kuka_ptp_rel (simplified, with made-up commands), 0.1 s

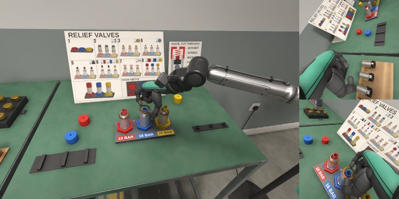R joints 80 74 -73 123 76 -50 37, 487 -167 94, -3 27 -96, 94 34 6, 19, tips 17 23 107, 17 69 108, 7 44 67, -10 41 60, -21 41 55. L joints 116 75 -101 86 122 -71 -51, 521 361 152, 0 0 -100, -51 86 0, 13, tips 17 -27 107, 17 -67 108, 6 -43 74, -10 -41 66, -22 -40 59. Torso joints 222. Base. Head -22 31. Camera 150 -33 433, 71 -32 -63, -37 -93 6

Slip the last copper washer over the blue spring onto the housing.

R: PTP_REL {A1 0.10, A2 -0.82, A3 -0.32, A4 0.81, A5 -3.39, A6 -1.58, A7 1.67}
R: GRIP(15.5)
